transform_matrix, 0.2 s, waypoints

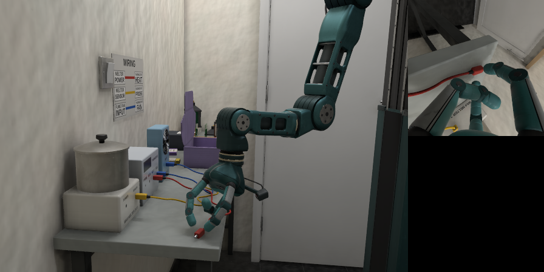R 436 324 820, 36 61 -70, 36 60 71, 35, tips 0 29 107, 21 12 152, -20 12 153. Base. Camera 363 1014 1130, 10 -98 -17, -99 -11 1
matrix: -0.862 0.357 0.360 0.436 0.507 0.604 0.615 0.324 0.002 0.713 -0.701 0.820; gripper: 0.035; thumb: 0.000 0.029 0.107; index: 0.021 0.012 0.152; middle: -0.020 0.012 0.153
base: 0.000 0.000 0.000

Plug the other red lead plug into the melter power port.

matrix: -0.853 0.367 0.371 0.437 0.522 0.597 0.609 0.326 0.002 0.713 -0.701 0.807; thumb: 0.000 0.029 0.106; index: 0.020 0.011 0.151
base: 0.001 0.000 0.000
